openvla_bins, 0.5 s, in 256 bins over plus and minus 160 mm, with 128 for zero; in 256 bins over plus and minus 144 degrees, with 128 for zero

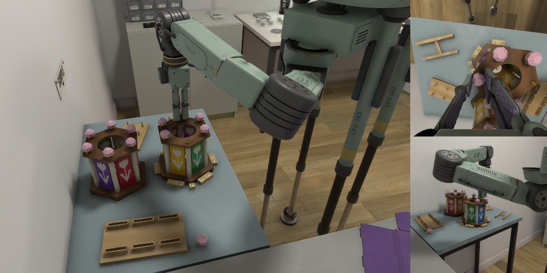R -76 -74 885, 1 81 58, 35 55 -76, 24. Base. Camera 617, -1 -81 -59

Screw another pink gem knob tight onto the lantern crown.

128 128 129 128 153 146 82 128 128 128
